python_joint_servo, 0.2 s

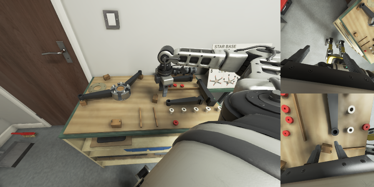R joints 72 84 -76 117 -96 92 150, 341 -399 93, -5 -8 -100, -88 47 1, 46. L joints 169 40 -124 90 -34 115 -136, 295 235 485, 0 0 -100, 0 -100 0, 110. Torso joints 371. Base. Head -38 43. Camera 105 -51 450, 58 -45 -68, -62 -79 0
right.servo_j([1.262, 1.474, -1.328, 2.035, -1.670, 1.613, 2.615])
right.gripper.move(0.046)
left.servo_j([2.958, 0.705, -2.169, 1.567, -0.597, 2.011, -2.375])
left.gripper.move(0.110)
torso.move(0.371)
base.move(0.000, 0.000, 0.000)
head.move(-0.664, 0.749)

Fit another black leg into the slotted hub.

right.servo_j([1.220, 1.658, -1.342, 2.077, -1.663, 1.549, 2.521])
